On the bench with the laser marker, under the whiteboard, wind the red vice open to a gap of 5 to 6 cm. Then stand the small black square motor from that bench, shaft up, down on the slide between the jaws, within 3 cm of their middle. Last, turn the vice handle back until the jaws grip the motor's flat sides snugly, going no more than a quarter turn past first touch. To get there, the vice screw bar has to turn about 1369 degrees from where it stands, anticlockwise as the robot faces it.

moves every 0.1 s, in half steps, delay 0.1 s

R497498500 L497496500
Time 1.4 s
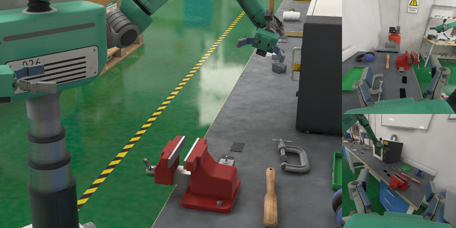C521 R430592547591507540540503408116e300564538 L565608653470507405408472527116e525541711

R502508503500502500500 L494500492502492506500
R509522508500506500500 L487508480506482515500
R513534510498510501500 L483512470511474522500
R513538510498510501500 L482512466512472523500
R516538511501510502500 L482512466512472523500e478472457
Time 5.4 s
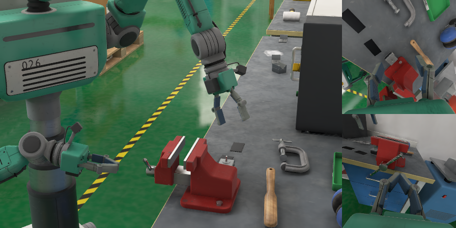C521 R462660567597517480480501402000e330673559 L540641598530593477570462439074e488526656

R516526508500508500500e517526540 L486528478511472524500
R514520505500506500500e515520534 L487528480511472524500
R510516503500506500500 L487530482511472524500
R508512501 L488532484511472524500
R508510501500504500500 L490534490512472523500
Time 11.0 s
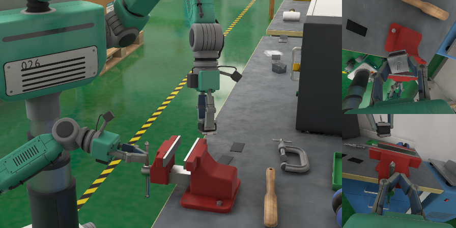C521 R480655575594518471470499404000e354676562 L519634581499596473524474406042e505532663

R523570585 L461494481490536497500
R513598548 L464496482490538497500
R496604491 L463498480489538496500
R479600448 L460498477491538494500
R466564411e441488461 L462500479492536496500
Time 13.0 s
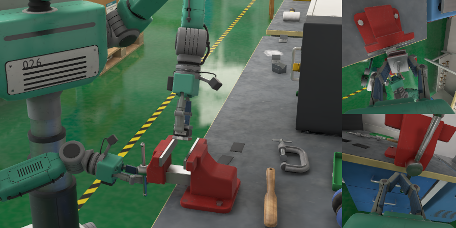C521 R480677580595516473472500404000e350681572 L505635573489593464474462411042e512538663

R480488433
R487482455
R493486480
hold
R497496500
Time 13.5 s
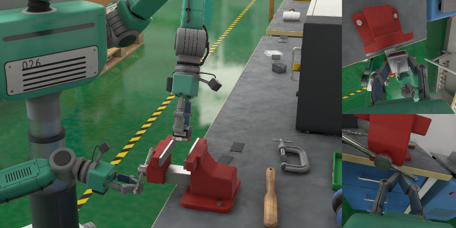C521 R476676569594518472471500404000e344677563 L504635572489593464473462411042e512538663

hold
L496500501502500499500
L492518496515500494500
L491542492530500490500
L492554489537500490500
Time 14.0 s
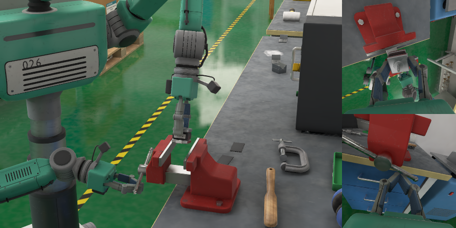C521 R476676569594518472471500404000e344677563 L504638572491595470472469409042e510538660

L491558492537500490500
L493552498532500489500
L496546501527500490500
L498538501515500494500
L498530501
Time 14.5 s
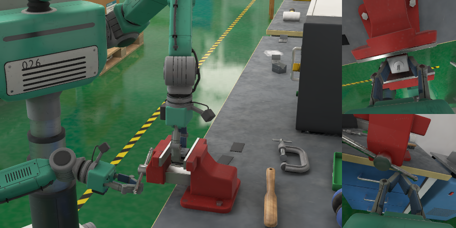C521 R476676568594518472471500404000e344677563 L503652570499600499471499404042e502547641

L500514503
L500502503500500500525
L500500503500500500500
hold
hold
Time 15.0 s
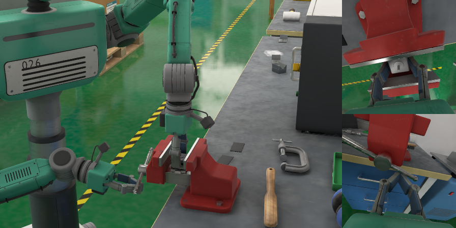C521 R476676569594518472471500404000e344677563 L503655570499600500471500404042e501550638

hold
hold
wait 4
R499500506 L500494503
R505510524 L500480503
R511520544 L500462503496500501500
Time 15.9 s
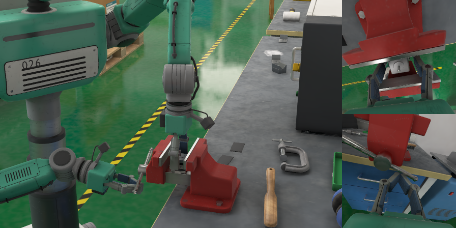C521 R476676569594518472471500404000e344677563 L503655570499600500471500404067e501550638

R514514559 L500450503484500505500
R515502564 L499446506473500508500
R518484561 L500446507467500509500
R517472557 L502446509466500511500
R515456546e536506521 L504446512466500511500
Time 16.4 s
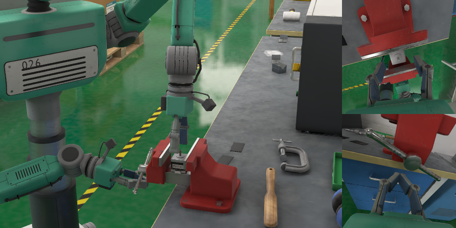C521 R480678582594518472471500404000e349681572 L503644570495599484471483406067e505542649

R509450536 L505450516470500510500
R503464520 L501468512480500507500
R500482507
hold
hold
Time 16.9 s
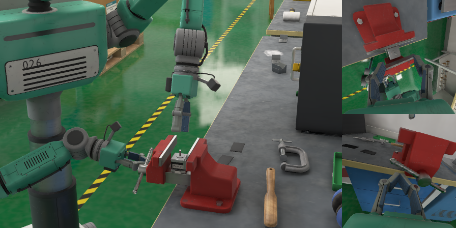C521 R482670590594518472471500404000e355682575 L504635573489592464473462411067e512537663

L496496501
hold
L497496502
L496496501
hold
L496496501
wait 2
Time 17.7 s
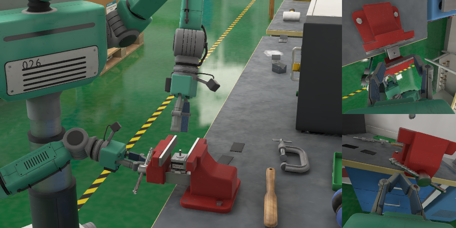C521 R482670589594518472471500404000e355682575 L503635573489593464473462411067e511537663

R498478501 L510480520486498495500
R498458501 L520466540471494492500
R496434491 L529460556463492490500
R491420472 L533468558463492490500
R482422436 L536476555464492489500
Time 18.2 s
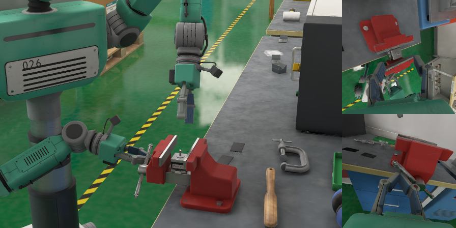C521 R482663588594519472471500404000e357681572 L508630581495584446474447419067e510531673

R475448409e474466435 L538482554466492491500
R471496397499502498500 L540484550466492491500
R473536400 L541486549466492491500e499492533
R480578423 L535490541470494490500e508500527
R491604462 L527494530477494492500e514508522
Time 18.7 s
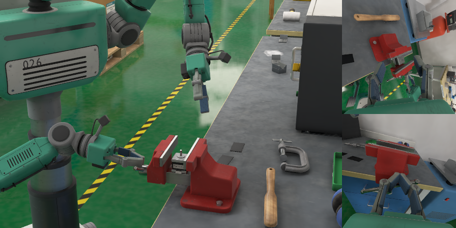C521 R477659569595517472472500404000e350674559 L519626595506564423474426437067e505524686

R505604516 L515496516e512508513
R515596556 L505496506496498498500
R525558591 L502498499
R532504603
R530452597
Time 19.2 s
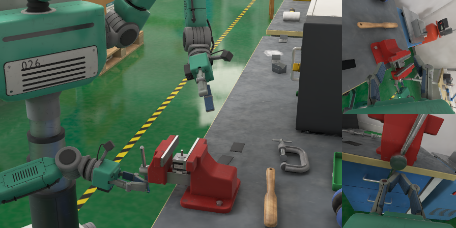C521 R479677576594517470470500405000e347682572 L522626597509557418473423443067e507525689

R527414577e560498517
R514392525e551484482
R500392480e533472453
R485406436e505464429
R477444405e474462422
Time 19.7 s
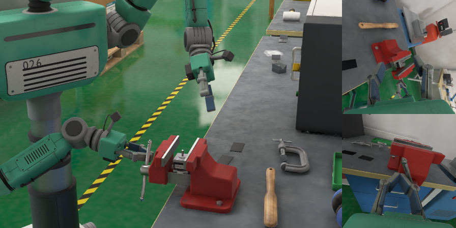C521 R483658585594519471471501404000e358681573 L523626598509557418473422443067e507525689

R471508397e445474439
R472546402e437486465
R480586430e446506501
R492606473e466524535
R507600530e493538565
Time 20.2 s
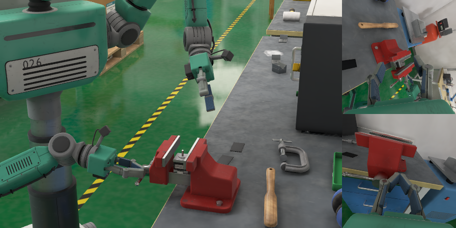C521 R478665566595516472472501404000e347676562 L522626598509557418473423443067e507524688

R517590567e514542579
R529546596e536534578
R532488601e549522566
R529442593e557508537
R523406568e560494507
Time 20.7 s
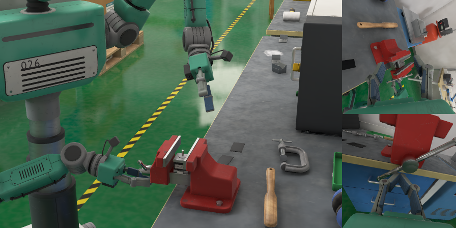C521 R482676582594518470470500405000e350684578 L522626597509557419473423443067e507525689

R510390513e547480470
R497390472e529470446
R487410440e508468434
R481450427
R480488433
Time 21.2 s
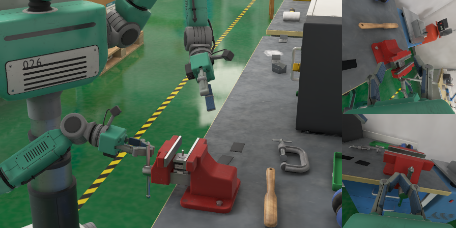C521 R483655580594518471471500404000e359680572 L523626598509557418473422443067e507524689

R480500440
R484510452
R489514466
R493512478
R492512483
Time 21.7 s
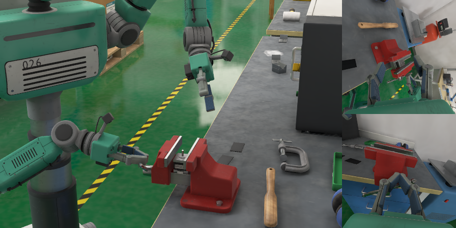C521 R480656569594517472471500404000e353677564 L522626598509557418473422443067e507524689

hold
R494506489
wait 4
L498498497
L496498495
hold
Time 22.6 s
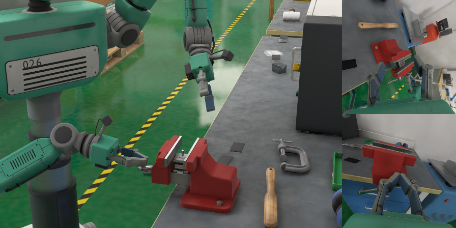C521 R480656568594517472472500404000e351676563 L522626598509557418473422443067e507524688

hold
hold
R497498502
R494490512
R471484522
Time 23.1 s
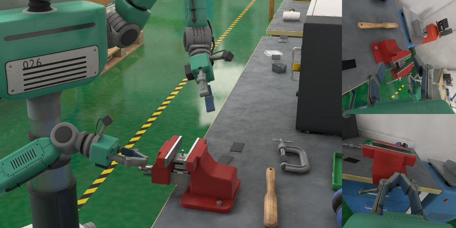C521 R480656569594518471471500404000e352677563 L522626597509557418473422443067e507524688

R449482525500500503523
R441482524502500513500e480498493 L497496502
R447484519508500524540
R452480516511500532540
R456480515511500532540
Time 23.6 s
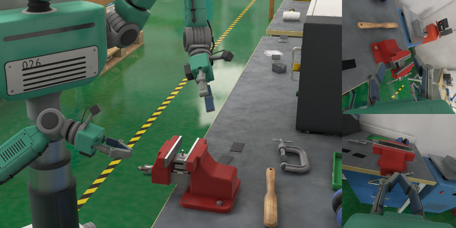C521 R468653574592529472471500404007e348676562 L522626597509557418473422443067e507525688

R470486510506500521540
R488494504502500509530
hold
R498496501
hold
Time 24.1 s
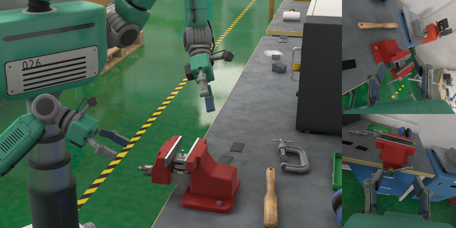C521 R464651576587541473471499404070e352673558 L522626597509557418473422443067e507525688

hold
hold
hold
hold
hold
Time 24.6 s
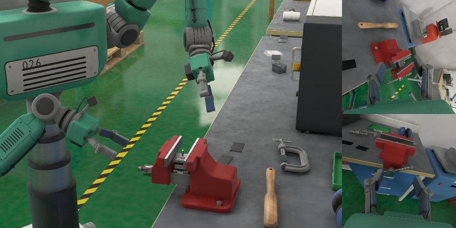C521 R463651576587541473471499404070e352673558 L522626597509557418473422443067e507525688

hold
hold
hold
hold
hold
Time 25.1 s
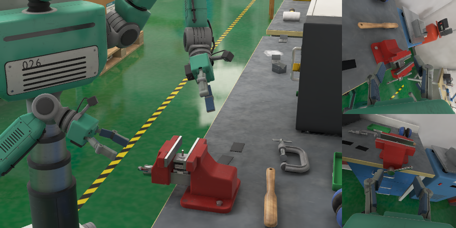C521 R464650576587541473471499404070e352673558 L522626597509557418473422443067e507525688

done
